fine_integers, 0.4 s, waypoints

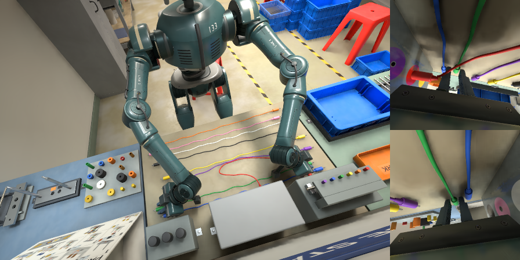R 595 -327 816, -1 -69 -72, 100 -1 0, 20. L 599 281 822, 5 69 -72, -100 5 -2, 19. Base. Camera 781 -130 1538, -57 3 -82, 25 96 -14
59485,-32668,81559,17858,17622,-7181,1953,59875,28078,82216,-17284,17967,6732,1932,0,0,0

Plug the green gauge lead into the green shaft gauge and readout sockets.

59574,-32577,81358,17849,17655,-7182,0,59688,28095,81420,-17181,18145,6879,30,28,2,-2
